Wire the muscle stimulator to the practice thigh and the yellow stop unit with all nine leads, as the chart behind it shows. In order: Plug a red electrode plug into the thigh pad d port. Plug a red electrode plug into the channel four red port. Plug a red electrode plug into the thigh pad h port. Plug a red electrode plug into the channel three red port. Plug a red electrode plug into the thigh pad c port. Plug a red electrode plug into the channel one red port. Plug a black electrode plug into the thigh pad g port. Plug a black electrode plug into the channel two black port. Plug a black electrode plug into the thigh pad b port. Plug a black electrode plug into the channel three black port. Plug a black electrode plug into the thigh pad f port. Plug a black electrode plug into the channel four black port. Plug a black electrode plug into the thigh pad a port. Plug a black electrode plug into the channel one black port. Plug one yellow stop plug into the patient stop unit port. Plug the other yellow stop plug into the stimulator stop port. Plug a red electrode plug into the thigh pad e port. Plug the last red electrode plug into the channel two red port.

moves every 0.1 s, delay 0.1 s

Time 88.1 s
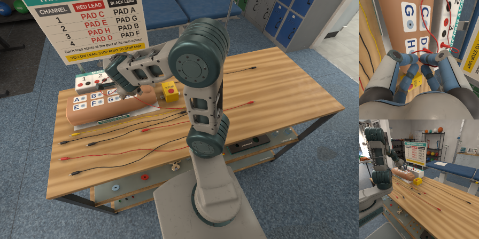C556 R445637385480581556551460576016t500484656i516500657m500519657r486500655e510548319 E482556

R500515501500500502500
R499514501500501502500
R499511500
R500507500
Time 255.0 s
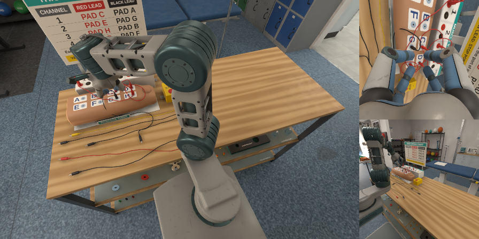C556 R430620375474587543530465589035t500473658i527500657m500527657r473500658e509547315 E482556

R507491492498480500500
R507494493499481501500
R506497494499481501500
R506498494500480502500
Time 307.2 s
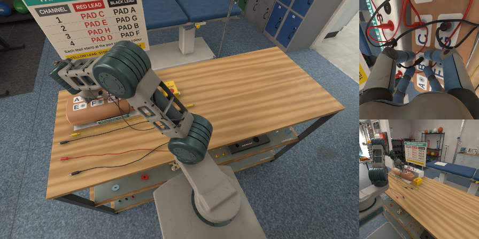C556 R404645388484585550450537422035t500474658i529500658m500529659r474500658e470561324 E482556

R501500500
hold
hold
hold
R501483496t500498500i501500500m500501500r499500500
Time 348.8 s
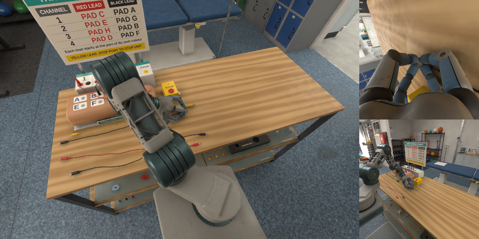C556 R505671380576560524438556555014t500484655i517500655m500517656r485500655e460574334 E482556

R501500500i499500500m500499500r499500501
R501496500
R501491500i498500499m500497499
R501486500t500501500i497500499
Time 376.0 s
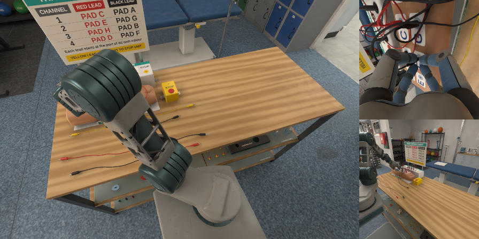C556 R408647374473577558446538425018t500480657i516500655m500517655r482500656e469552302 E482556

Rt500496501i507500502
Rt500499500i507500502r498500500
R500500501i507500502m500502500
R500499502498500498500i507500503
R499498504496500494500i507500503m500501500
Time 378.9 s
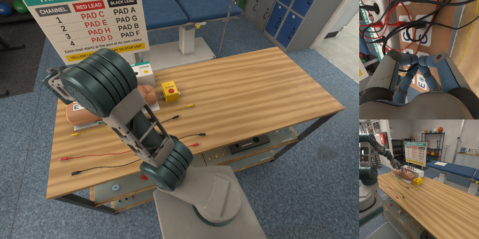C556 R408645377484585550451537422007t500484656i510500655m500510655r484500656e466554306 E482556

R500502501t500512493i482500489m500482489r520500488
R500503501t500514492i480500487m500480487r523500486
R500504502t500515491i479500486m500479486
R500505503t500515492
R500507503r524500486
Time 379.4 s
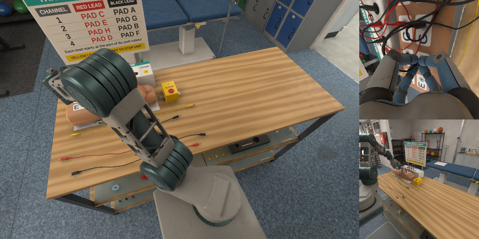C556 R407646377484585551451537422006t500484656i510500655m500510655r485500656e466554306 E482556

R500508502
R500508502
R500509502
R500509502
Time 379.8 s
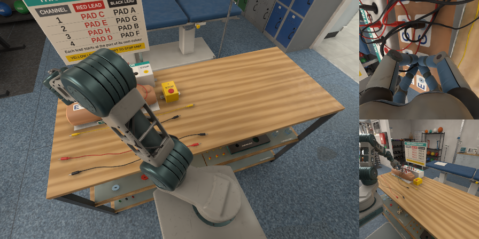C556 R407647377484585551450537422006t500484656i509500654m500510654r485500656e465555307 E482556

R500508502
hold
hold
R500504502
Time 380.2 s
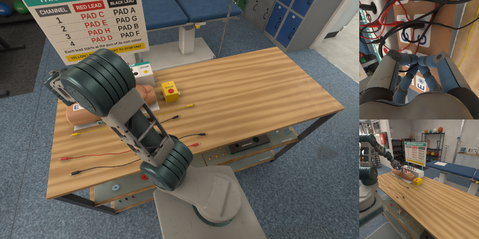C556 R407647378484584551450537422006t500484656i509500654m500509654r484500656e465555307 E482556

R500501502
R500499502
hold
R500499502
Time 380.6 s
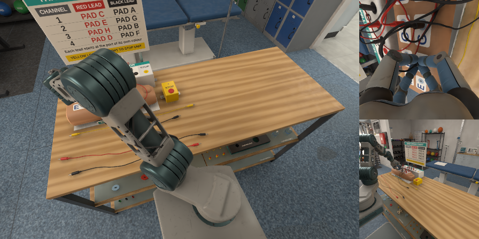C556 R407647377484585550451537421006t500484656i510500654m500510654r485500656e465555307 E482556

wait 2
Rt500508496i489500494m500489494r513500493
Rt500501500i500500499m500501500r499500500
R500500502t500498500i502500500m500502500r498500500
Rt500496500i504500500m500504500r496500500
Rt500492500i510500501m500510501r493500500
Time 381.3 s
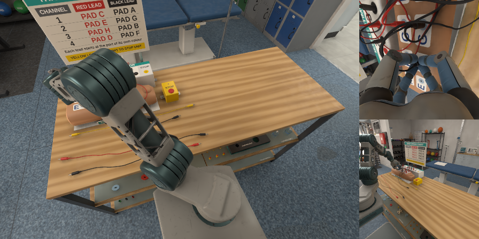C556 R407647377484585550451537421010t500483657i511500655m500512655r482500657e465555307 E482556

Rt500492501i514500502m500514502r493500500
Rt500496501i511500502
hold
R501500499i504500502m500505502r499500501
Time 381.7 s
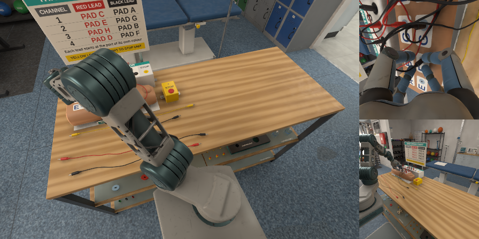C556 R407647378484585551450538422029t500475657i523500656m500523656r475500657e465555307 E482556

Ri504500502
R501499498t500499500i504500502m500504502
R501497497i504500502m500504502
R500496497i504500502m500504502
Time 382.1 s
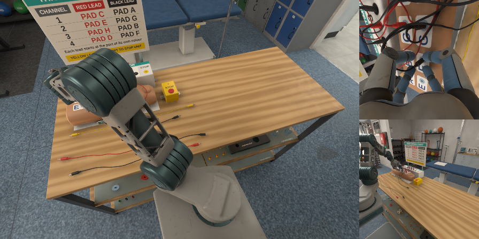C556 R408646378484585551450537422031t500475657i524500657m500525657r475500658e466554306 E482556

Ri501500500m500501500
Ri499500499m500499499
Ri498500499m500498499
hold
R501491498t500499500i501500500m500501500r498500500
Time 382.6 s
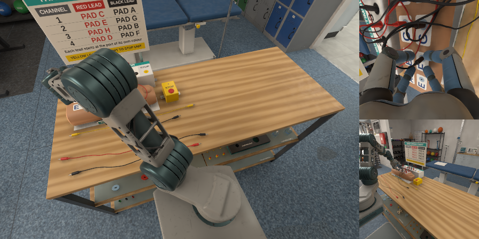C556 R408645377484585551451538422033t500474657i526500658m500527657r475500658e466554306 E482556

R502475494m500501500
R505460491t500499500
R509453490500502499500e516491480
R515454491500507499500
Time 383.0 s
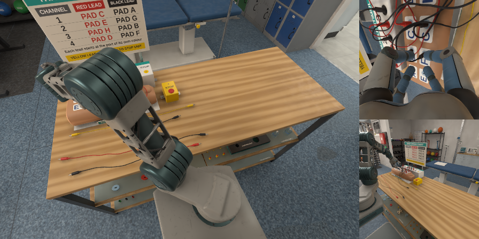C556 R409636375484585551450538422035t500473657i527500658m500527657r473500658e471551302 E482556

R523459492501512499500
R529468495503516499500
R532480498504518499500
R532490500504518499500
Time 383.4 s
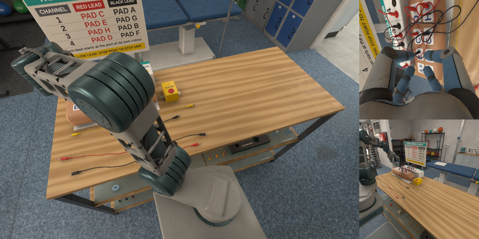C556 R418618371492584554439539431035t500473657i527500658m500527657r473500658e476549294 E482556

R533497502504519499500
R534501502504519498500
R534504501504519498500
R534506502503519498500
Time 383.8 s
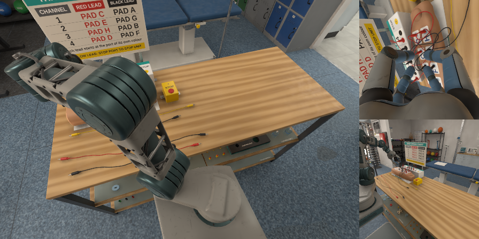C556 R432616371508580559424543451035t500473657i527500658m500527657r473500658e477548291 E482556

R534508502503518498500
R534510501503518498500
R534512501503518498500
R534514502503518497500
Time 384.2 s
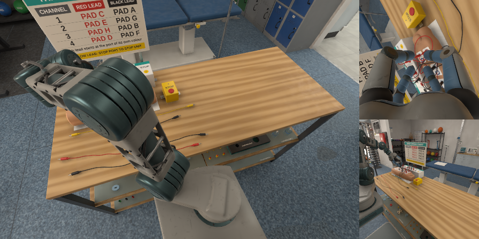C556 R447619372526577558415546476035t500473657i527500658m500527657r473500658e476548291 E482556

R534516502503518497500
R533517501504518497500
R533519501504518496500
R533523501504518496500
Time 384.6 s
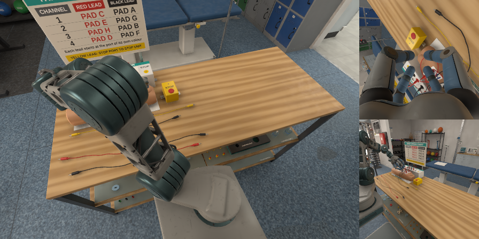C556 R464626372545572552414551505035t500473657i527500658m500527657r473500658e471551296 E482556

R533527502505517496500
R532532502505516495500
R529539502505515495500
R523545503505513496500
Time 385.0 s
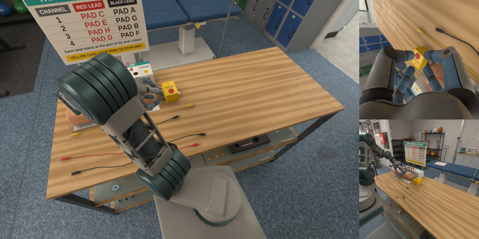C556 R477637373560566544421555527035t500473657i527500658m500527657r473500658e466554303 E482556

R517548503504511497500
R511544503502508498500
R507538502500505499500
R503525502500503500500
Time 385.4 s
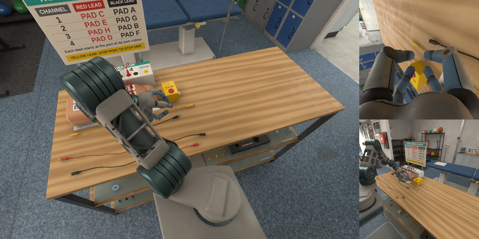C556 R485656374571560537430557543035t500473657i527500658m500527657r473500658e456565315 E482556

R501511500
hold
hold
hold
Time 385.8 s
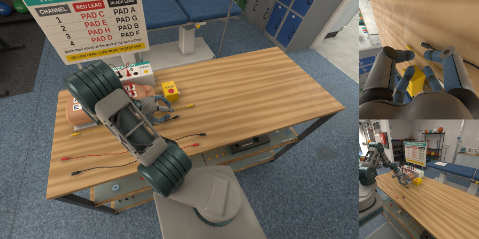C556 R486663374572560535431557545035t500473657i527500658m500527657r473500658e453569319 E482556

hold
R512502496
R523504493
R523508493
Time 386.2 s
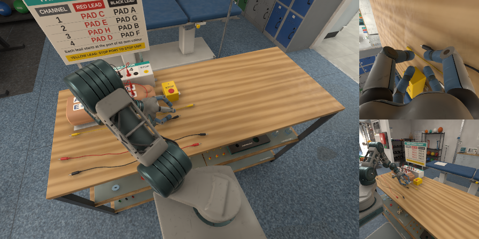C556 R490664373572560535431557545035t500473657i527500658m500527657r473500658e454569319 E482556

R516510495500499500500
R508511497
R503510498
R500508500
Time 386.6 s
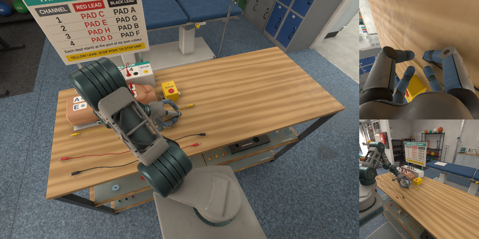C556 R495668371572560535431557544035t500473657i527500658m500527657r473500658e455569320 E482556

R499506501
R500505500
R500507500t500505500i496500500m500496500r506500499
R500509500i497500501m500497501r506500500
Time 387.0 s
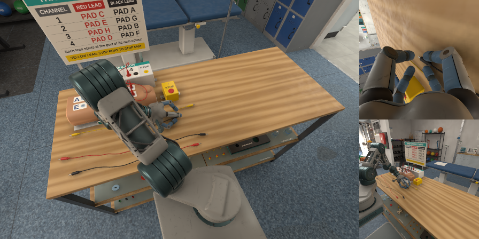C556 R495670371572560536431557545032t500473657i524500656m500524656r473500658e454571322 E482556

R500509500500500500500t500505500i498500501m500498501e496508501
R501507500t500505500i505500502m500500502r505500500e498506499
Rt500501500i504500502m500504502r501500499
Rt500502498i500500501m500500501r505500497
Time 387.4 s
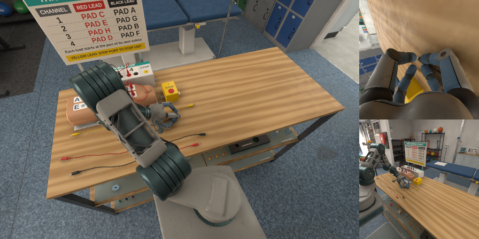C556 R495671372572560536431556545019t500480657i518500655m500518655r479500658e453572322 E482556

Ri499500500m500499500r505500497
Rr504500498
Rt500501500
Rr501500500
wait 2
R501503500
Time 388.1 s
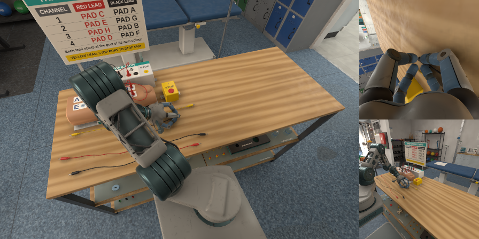C556 R495671371572560536431556545017t500482656i517500655m500517655r484500655e453572321 E482556

R501499500t500499500m500501500r499500500
R501495500t500499500m500499500r499500500
R501490500t500501500i498500500r501500500
R500485500i497500499m500497499
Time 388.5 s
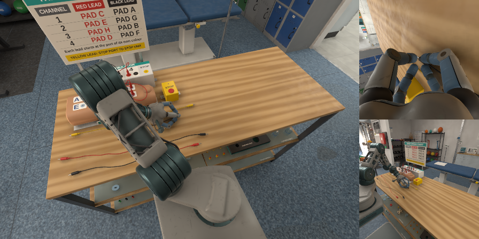C556 R495669371572560536431556545019t500481656i518500656m500519656r484500655e455570320 E482556

R500482500
R501487500m500497499r501500500
Rr501500500
Ri497500499
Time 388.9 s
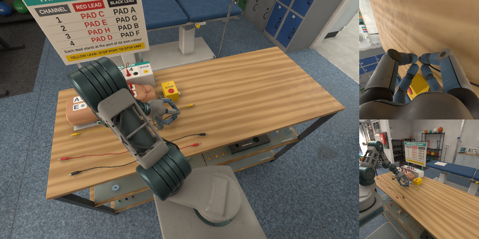C556 R495664371572560536430556545017t500483656i518500656m500519656r485500655e457567318 E482556

Rt500501500
Rm500496499
hold
R499500500i496500499r501500500
hold
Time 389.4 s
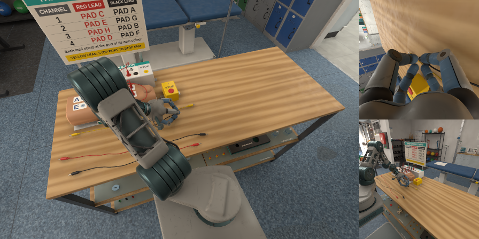C556 R495664371572560536431557545016t500484656i518500656m500518656r486500655e457567318 E482556

Rt500501500
Rm500496498
Ri496500498r501500500
Rm500495498
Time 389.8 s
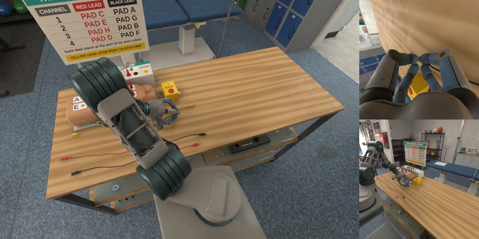C556 R495664371572560536431557545015t500484656i518500656m500518657r487500655e457567318 E482556

Ri495500498
R500495500501500501500
R500479500503501502500
R500462501506502504500t500501500
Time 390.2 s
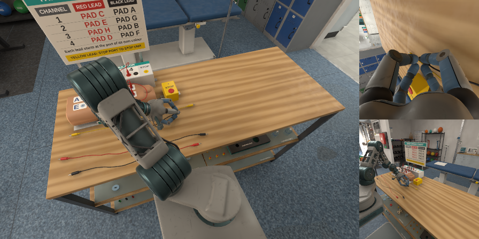C556 R495663371571560536430556545015t500484656i517500656m500518656r487500655e457566317 E482556

R498453503508504507500
R495453506510506510500
R491461510512506511500r501500500
R488469513512507512500m500495498
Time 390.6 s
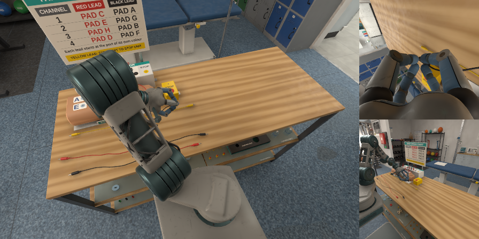C556 R494645373567563539428543554014t500485656i517500656m500518656r487500655e467555307 E482556

R486476514511508513500
R486481515511508513500
R486484515511508513500
R485486516511508514500i495500498
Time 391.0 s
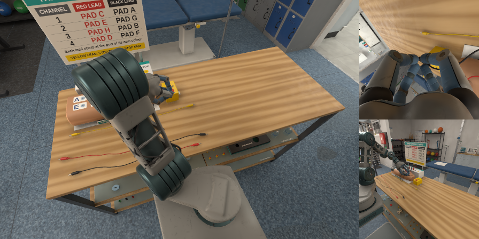C556 R487633379558568544430515569014t500485656i517500656m500518656r488500655e473551303 E482556

R485488516510508514500
R485490516509508514500
R484491516509509514500
R484492516509509514500
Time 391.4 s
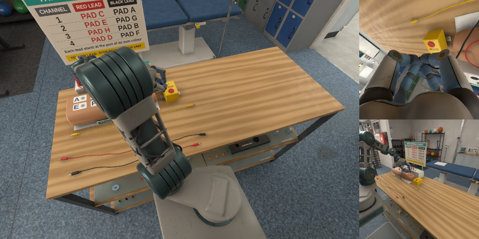C556 R481628385550573547437494577014t500485656i517500656m500518656r488500655e475551303 E482556

R484493517508508515500
R484493517508509515500
R484494517508509515500
R483495516507509515500
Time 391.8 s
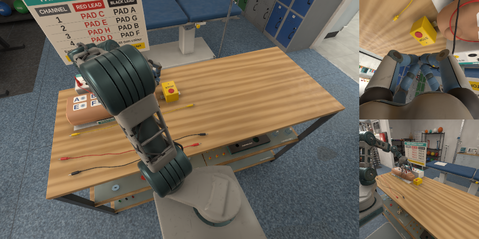C556 R474625393541576550452471583014t500485656i517500656m500518656r488500655e475551305 E482556

R484495516507509515500
R484496517507509515500e498502504
R484497517506509515500
R484496516506509515500
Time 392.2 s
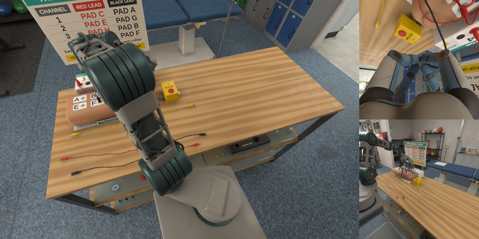C556 R465623401530579553476452584014t500485656i517500656m500518657r488500655e474552308 E482556

R485497517506510516500
R484497517505510516500
R484498516504509516500
R484499516504509516500
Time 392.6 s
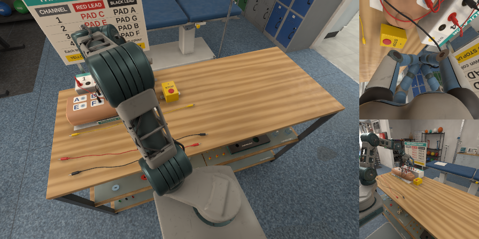C556 R459622407521581555498444583014t500485656i517500656m500518657r488500655e474553311 E482556

R485499516504510516500
R485500516504510516500
R485501515503509516500
R486503515502509516500
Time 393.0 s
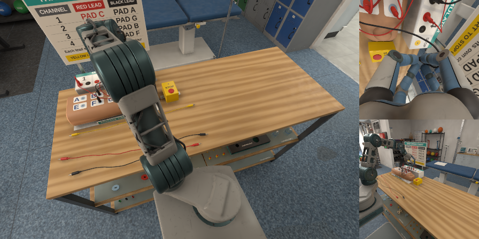C556 R452622414511581558524442578014t500485656i517500656m500518657r488500655e475554315 E482556

R487505514502510516500
R488509513501510516500
R489515511500509516500
R493520508500508514500
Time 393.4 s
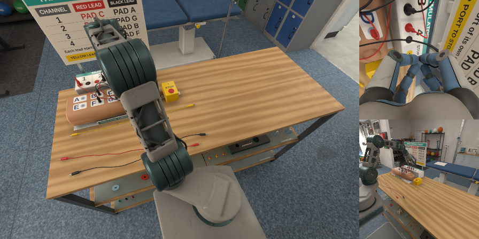C556 R446624420500581559548448571014t500485656i517500656m500518657r488500655e475556319 E482556

R497522504499506510500
R499517501499504506500
R500510500
R500503499500500501500
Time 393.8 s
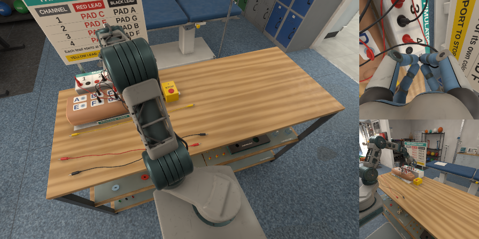C556 R443633423494581558563458566014t500485656i517500656m500518657r488500655e475558323 E482556

hold
hold
hold
hold
hold
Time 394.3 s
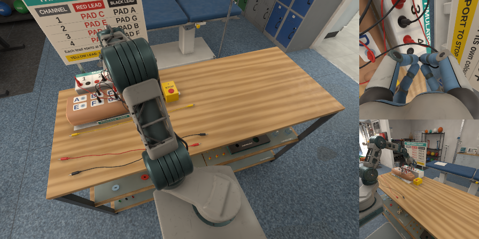C556 R443634423493581558563458566014t500485656i517500656m500518657r488500655e475558322 E482556

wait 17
R500506500498500502500
R499511500496500504500
R500514501495500505500
R500513500495499505500
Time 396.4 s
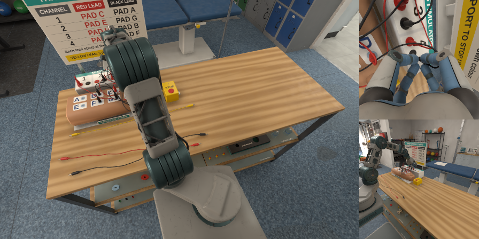C556 R443637422490583555564463567014t500485656i517500656m500518657r488500655e476558324 E482556

R500510500
R500507500499500501500
R500504500
hold
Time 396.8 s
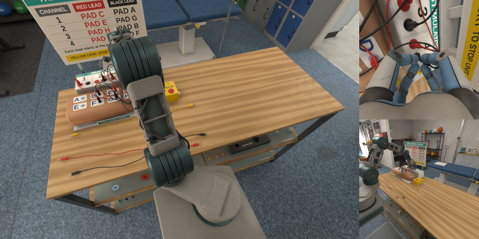C556 R443641422487584552565468569014t500485656i517500656m500518657r488500655e477559327 E482556

hold
hold
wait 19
R500501500501500499500t500501500i495500498m500494498
R500502500502500497500
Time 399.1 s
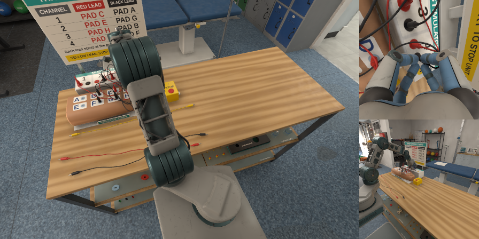C556 R443641423487584552565468569014t500485656i517500656m500518657r488500655e477559327 E482556

R499503500i494500498r501500500
R500502501
R501501502m500494497r502500499
R501501501t500501499m500493497
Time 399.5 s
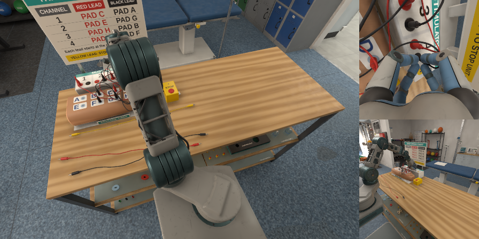C556 R443642423489584553564465568013t500486656i517500657m500518657r489500655e476559327 E482556

R500502500i494500497
R500502500t500501500
hold
hold
